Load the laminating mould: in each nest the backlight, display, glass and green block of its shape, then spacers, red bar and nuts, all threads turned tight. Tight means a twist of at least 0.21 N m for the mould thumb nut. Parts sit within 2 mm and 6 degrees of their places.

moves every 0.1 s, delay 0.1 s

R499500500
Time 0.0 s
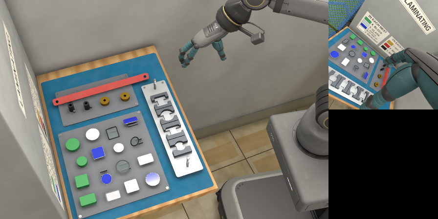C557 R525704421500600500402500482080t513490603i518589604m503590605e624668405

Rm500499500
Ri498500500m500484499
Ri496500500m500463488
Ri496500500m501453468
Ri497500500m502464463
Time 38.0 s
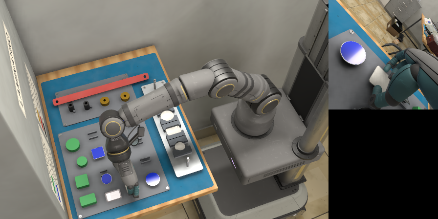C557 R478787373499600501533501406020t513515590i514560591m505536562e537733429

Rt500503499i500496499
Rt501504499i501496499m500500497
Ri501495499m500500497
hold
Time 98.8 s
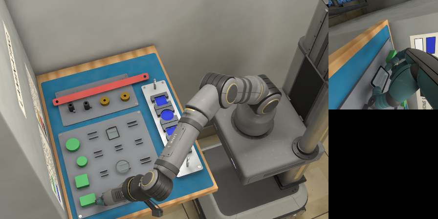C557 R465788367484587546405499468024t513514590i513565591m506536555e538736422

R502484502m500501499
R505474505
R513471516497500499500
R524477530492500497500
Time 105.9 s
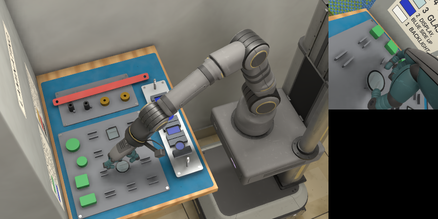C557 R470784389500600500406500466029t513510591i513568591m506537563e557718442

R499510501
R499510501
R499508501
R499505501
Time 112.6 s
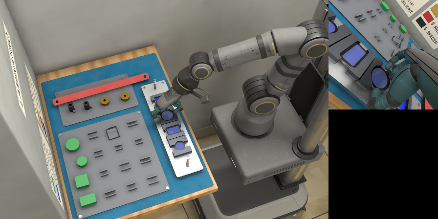C557 R503784432500600499406500467028t513511591i513567591m506537558e602719452

R487486495502500500500m500500502
R475485490505499501500t500502500i500499500m500500504
R460489484509499502500t500503500i500497500m500500503
R450494480512499504500t500501500i500499500m500500502
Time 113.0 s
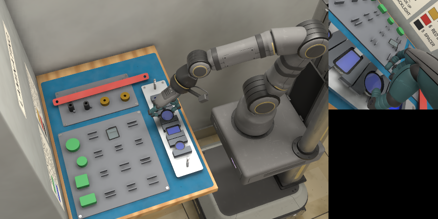C557 R498780430500600503406501467027t513512591i514567591m506536561e597717450

R443498476514499505500
R441500475514499505500
R439501474515499505500
R440502475514499505500
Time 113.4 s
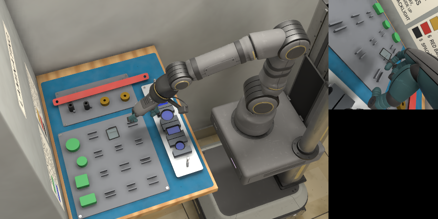C557 R480779423495598519406502466026t513513591i513566591m506536562e577714447

R446506478512499505500
R455510484510499505500
R471514491
R484516497
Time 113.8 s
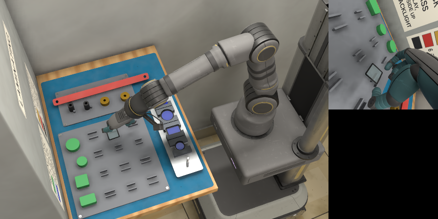C557 R463781417491594532406502465026t513513591i513566591m506536562e560717446

R494512500
hold
hold
hold
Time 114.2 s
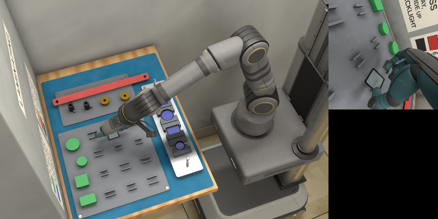C557 R461784416489594533406502465026t513513591i513566591m506536562e558718445

hold
R499503501499499500500
R499506503498498499500
R499508504498498499500
R499508504
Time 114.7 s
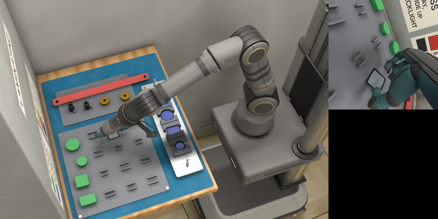C557 R461786417489594532407501464026t513513591i513566591m506536562e557718446

R499507502
R499505502
hold
hold
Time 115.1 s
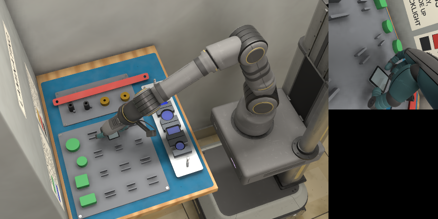C557 R461788418489594531407502463026t513513591i513566591m506536562e557718446

hold
R500500500t501504500i500495500
hold
Ri500495500
Rt500502500i500496500
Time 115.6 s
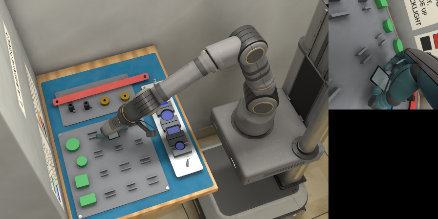C557 R461788418489594531407502463021t514516591i514562591m506536562e557718446

hold
Rt499498500i500499500
Rt500501499i501497499m500500498
Rm500500497
Rt501504499i501495499
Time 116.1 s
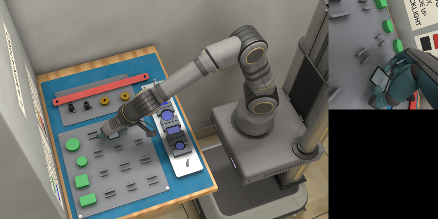C557 R461788418489594531407501463020t513516590i514559591m506536561e557718446

Rm500500497
Rt500503499m500500497
hold
Rm500500497
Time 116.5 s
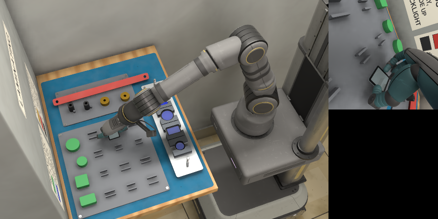C557 R461788418489594531407501463019t514516591i514560592m506536557e557718446

hold
hold
R499495500
R500489500
R504478503
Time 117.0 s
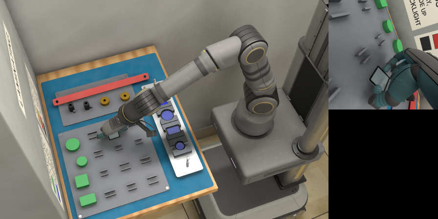C557 R461787417489594531407501463019t514517591i514560592m506536555e557718446

R511471508499500500500
R525473519495501498500
R538482530490501497500
R549491539487502495500
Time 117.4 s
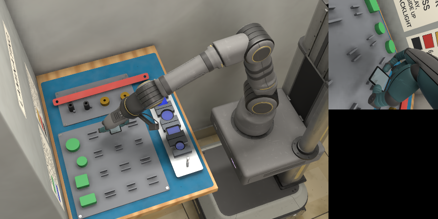C557 R465779421490595528407501464019t514517591i514560592m506536555e567715447

R553496542486502495500
R555498543486502495500
R554499542486502495500
R550501539486502495500
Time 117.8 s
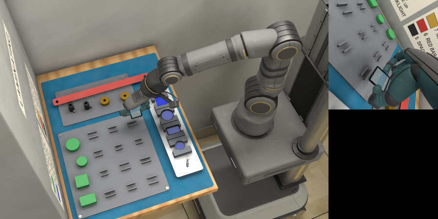C557 R483778434495599514406501465019t514517591i514560592m506536555e587715447

R544504534487501496500
R532508524491501497500
R520511515
R510509507
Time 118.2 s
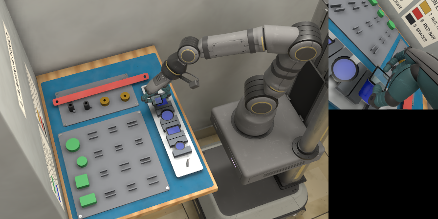C557 R497779444499600501406499467019t514517591i514560592m506536555e597717448

hold
hold
hold
hold
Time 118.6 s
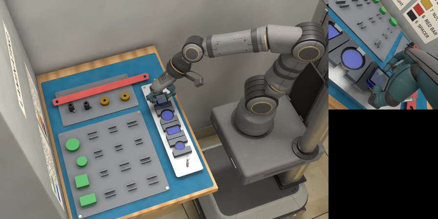C557 R498781445500600500406500467019t514517591i514560592m506536555e598717448

R498502501500498500500
R498505501500497500500
R498507501
R499508501
R499507500
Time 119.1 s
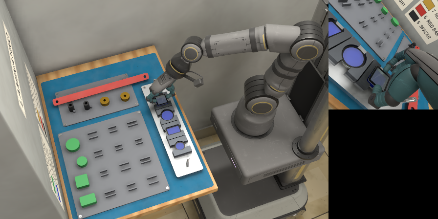C557 R498783446500600500406500465019t514517591i514560592m506536555e597717449

R499505500
R499503500
hold
hold
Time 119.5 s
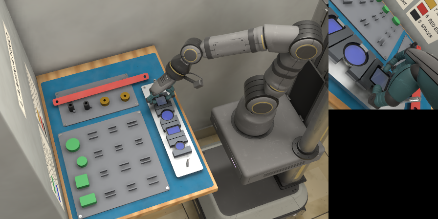C557 R498784446500600500406500465019t514517591i514560592m506536555e597717449

Rt498502499m500501499
hold
hold
Rt499501500i500497499
